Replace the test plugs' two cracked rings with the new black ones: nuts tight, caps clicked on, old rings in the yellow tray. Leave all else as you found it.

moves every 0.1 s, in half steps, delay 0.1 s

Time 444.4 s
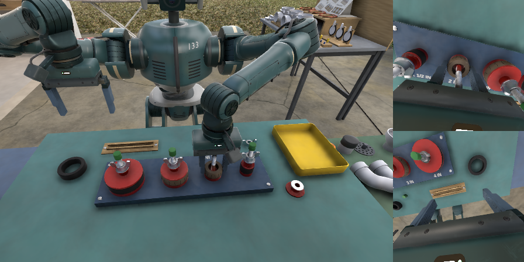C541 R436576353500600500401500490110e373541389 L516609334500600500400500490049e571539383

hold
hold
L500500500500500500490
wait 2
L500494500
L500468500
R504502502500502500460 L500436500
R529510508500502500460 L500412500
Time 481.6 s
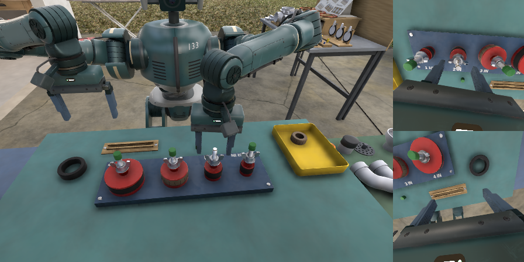C541 R436580353500600500401500490110e373543389 L515592337500600500400500506063e572534386

L467506596502484500500e514476523
L470526588500486500500e509486515
L474550576500488500500e504496504
L484562553502492502500e500508494
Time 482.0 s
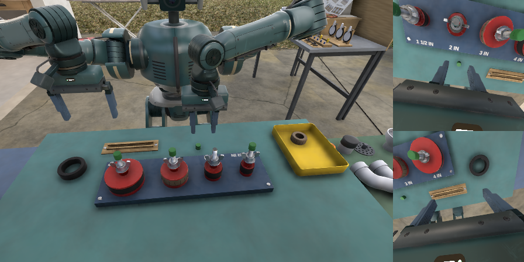C541 R436580353500600500401500490110e373543389 L509593357500600499400500494041e575528391

L492560527502496502500
L497544510
hold
L500504500
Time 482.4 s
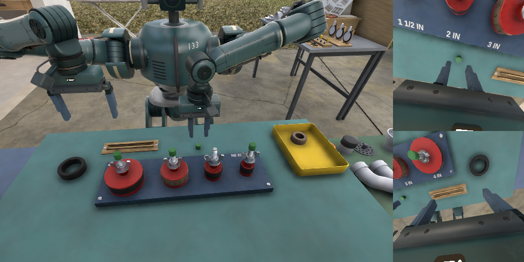C541 R436580353500600500401500490110e373543389 L506605364500600500400500490035e575531389

L500500500
hold
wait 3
L500528500
L500554500
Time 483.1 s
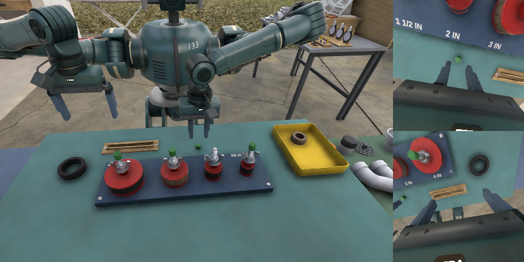C541 R436580353500600500401500490110e373543389 L506606364500600500400500490035e575531389

L500558500
L500548500e491516487
L500528500
hold
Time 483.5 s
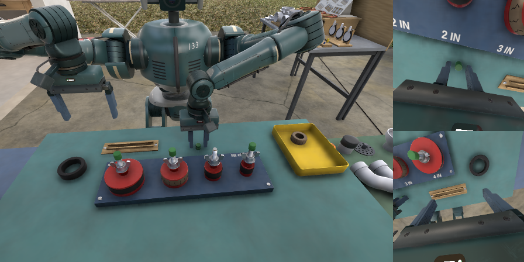C541 R436580353500600500401500490110e373543389 L506617364500600500400500490035e573535386

hold
L500498500500500500465
hold
hold
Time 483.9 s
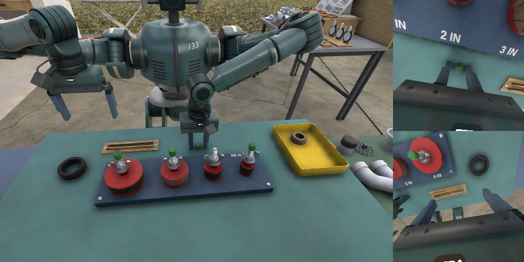C541 R436580353500600500401500490110e373543389 L506618364500600500400500490031e573536386

hold
hold
hold
L500496500
L500472500
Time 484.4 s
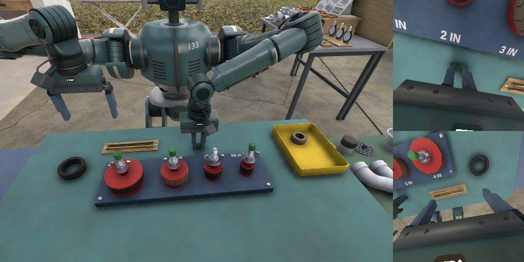C541 R436580353500600500401500490110e373543389 L506618364500600500400500490016e573536386

L500444498
L500420496
L503408492e504464526
L508408478
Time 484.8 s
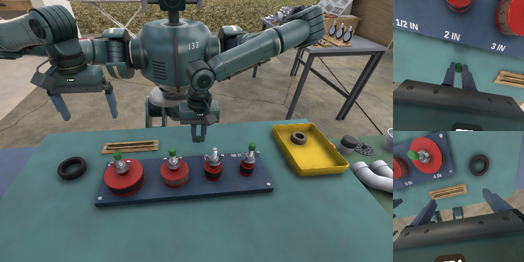C541 R436580353500600500401500490110e373543389 L506607364500600500400500490016e575532389

L513416461
L521438437
L526460420
L529480410e481508483
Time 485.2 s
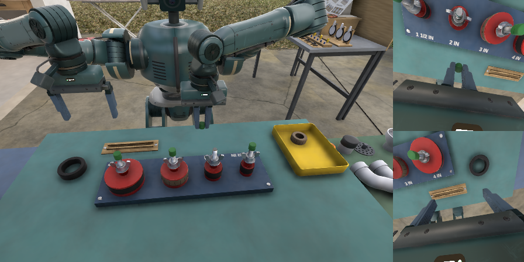C541 R436580353500600500401500490110e373543389 L509589355499600500400499490016e575528392

L528494412
L525500428
L518504449
L508502473
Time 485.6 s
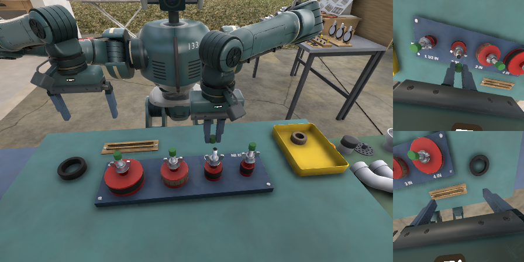C541 R436580353500600500401500490110e373543389 L515586337499600501400500490016e571531388

hold
L500500500
hold
hold
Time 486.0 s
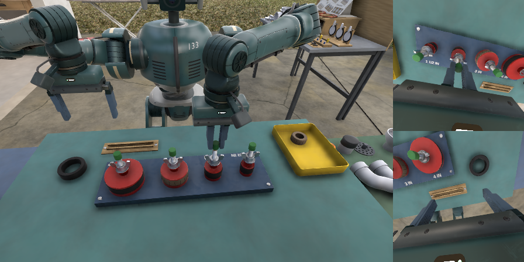C541 R436580353500600500401500490110e373543389 L516586334500600500400500490016e570532386

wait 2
L500506500
L500512500
L500512500
L500510500
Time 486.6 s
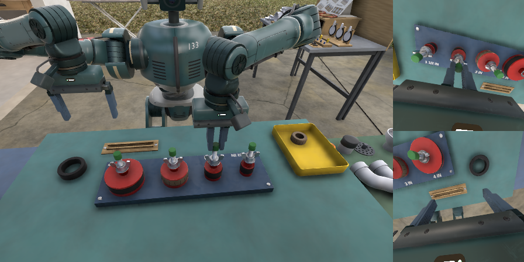C541 R436580353500600500401500490110e373543389 L516588334500600500400500490016e570532386

hold
L500504500
hold
hold
L500506500
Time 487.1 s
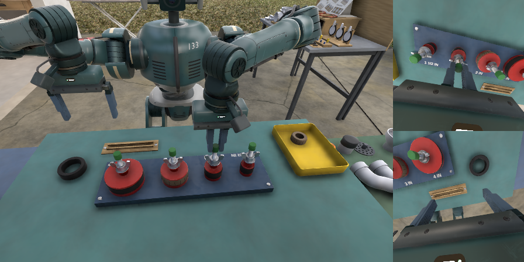C541 R436580353500600500401500490110e373543389 L516589334500600500400500490016e570533386

L500514500
L500518500
L500522500
hold
